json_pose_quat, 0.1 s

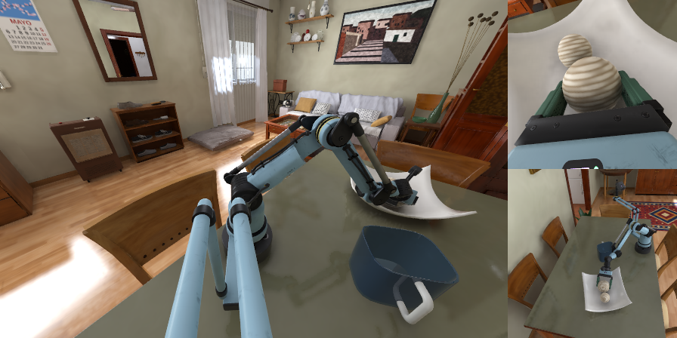R 590 149 795, 59 54 -60, 67 -74 0, 88. Camera 4 -350 1235, 4 86 -52, 100 -5 0
{"arm": {"position": [0.590, 0.149, 0.795], "rotation": [0.160, -0.835, -0.322, -0.417], "gripper": 0.088}}

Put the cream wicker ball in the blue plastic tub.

{"arm": {"position": [0.586, 0.144, 0.810], "gripper": 0.078}}
